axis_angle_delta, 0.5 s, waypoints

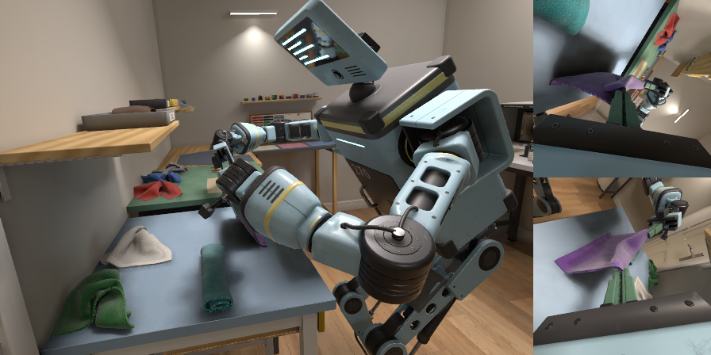R 511 -212 912, -1 89 -46, 30 44 85, 3. L 514 23 910, -1 -89 -45, 30 -43 85, 3. Base. Camera 571 801 1162, -18 -95 -25, -98 20 -5

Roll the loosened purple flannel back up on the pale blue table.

right position: -0.9 1.5 1.6; rotation: 0.53 0.80 -0.30 21.6; gripper: 0.0
left position: -1.0 1.6 1.7; rotation: -0.51 0.81 0.29 21.3; gripper: 0.0
base: 0.0 0.0 0.0
